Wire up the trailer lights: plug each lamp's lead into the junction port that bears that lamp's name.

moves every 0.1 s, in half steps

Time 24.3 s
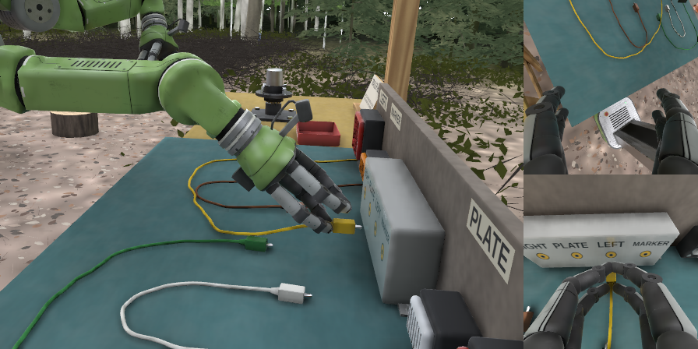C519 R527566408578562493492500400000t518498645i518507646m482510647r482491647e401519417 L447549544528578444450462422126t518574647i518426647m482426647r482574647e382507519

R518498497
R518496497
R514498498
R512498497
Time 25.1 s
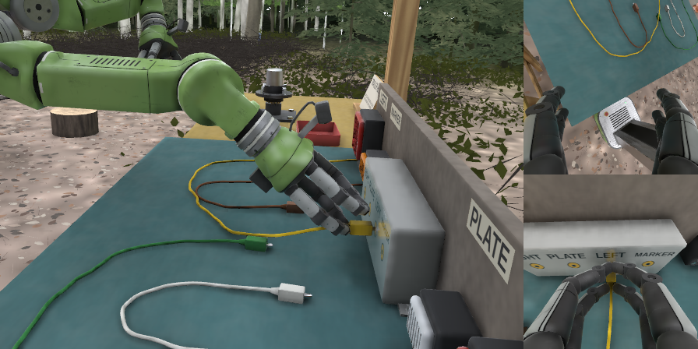C519 R533567407577563493492500400000t518498645i518507646m482510647r482491647e408517417 L447549544528578444450462422126t518574647i518426647m482426647r482574647e382507519

R528494497
R524492498
R518494497
hold
hold
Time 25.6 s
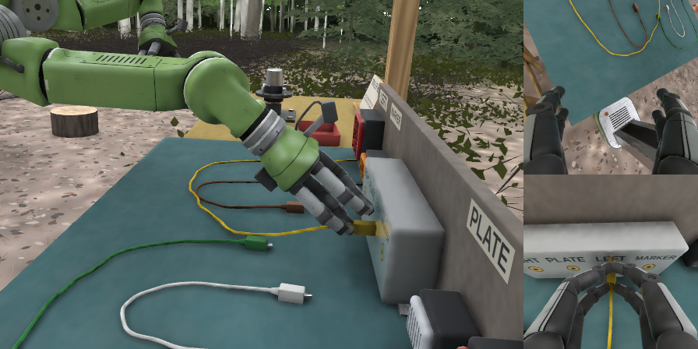C519 R534566407577564493492500400000t518498645i518507646m482510647r482491647e410516416 L447549544528578444450462422126t518574647i518426647m482426647r482574647e382507519

R506496498
R496498499
R494498500
hold
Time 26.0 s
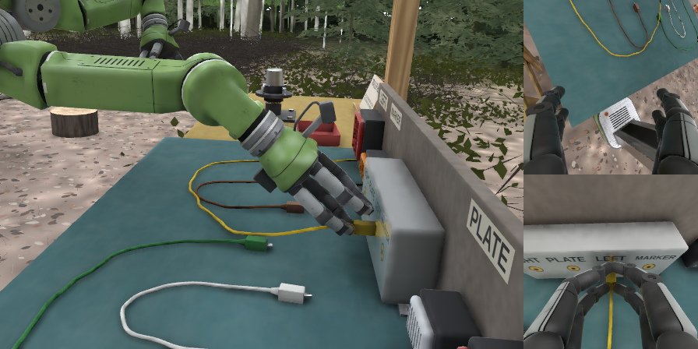C519 R534566407578562493492500400000t518498645i518507646m482510647r482491647e409517417 L448549544527578444450462422126t518574647i518426647m482426647r482574647e382507519

hold
hold
R500498500t500536470i500452454m500449452r500551452
R500500500t500524482i500463471m500459469r500540469
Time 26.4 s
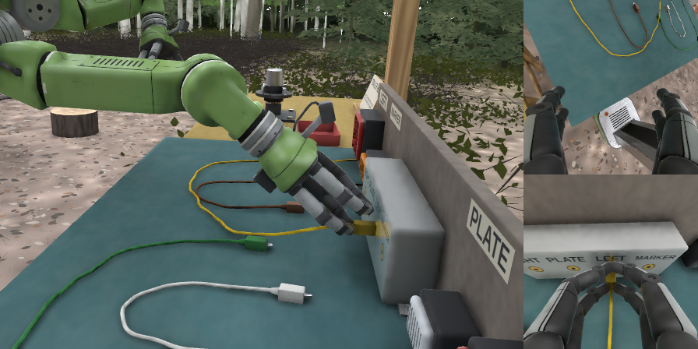C519 R534566407578562493492500400000t518498645i518507646m482510647r482491647e409517417 L447549544528578444450462422126t518574647i518426647m482426647r482574647e382507519

Rt500497497i500493493m500489492r500510492
R496498501t500477501i500518500m500515499r500484499
R484490500t500476502i500522502m500519500r500479500
R468482503m500522501r500476501
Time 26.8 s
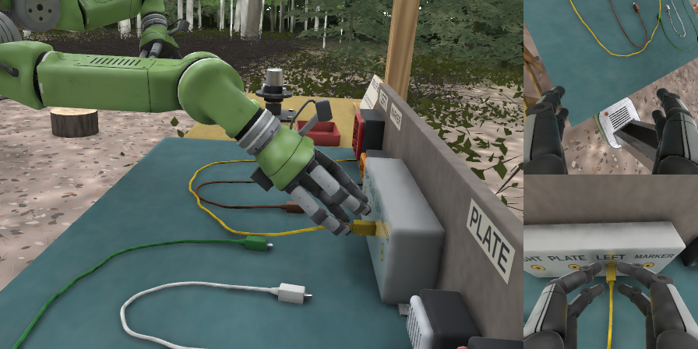C519 R532565407578562493492500400027t518477646i518521646m482522646r482478646e407517417 L448549544527578444450462422126t518574647i518426647m482426647r482574647e382507519

R446478506m500512501r500488501
R428480511m500503501r500497501
R411488516502504499500
R403496518501506502500
